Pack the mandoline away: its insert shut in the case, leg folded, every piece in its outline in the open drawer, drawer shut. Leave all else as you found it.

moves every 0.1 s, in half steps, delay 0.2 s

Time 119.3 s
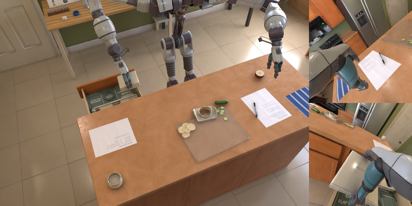C553 R431878592514598489528486405119t521473644i530642645m506642646e379745690 L686828560502598482488518598057t521495653i521389654m508446593e709794706

R462560504511492514500e493502422
R483558507506496509500
R493552507
R499548508
R501532504
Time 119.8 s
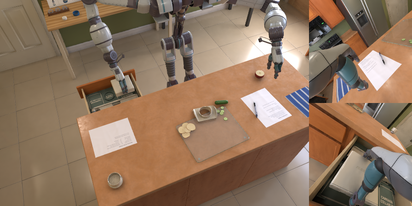C553 R419895595502600500538499407119t521473644i530642645m506642646e377745674 L687828559502598483488517598057t521495653i521389654m508446593e709794705

R502514502
hold
hold
R500496500
R500498502498500502500
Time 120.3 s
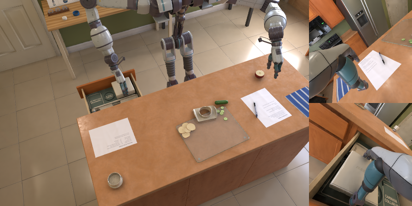C553 R419901596502600500538499407119t521473644i530642645m506642646e376751671 L686828559502598483488517598057t521495653i521389654m508446593e709794706

R500506510497500507500
R501512520494500511500
R502518522494500513500
R503518518496500511500
R502520510
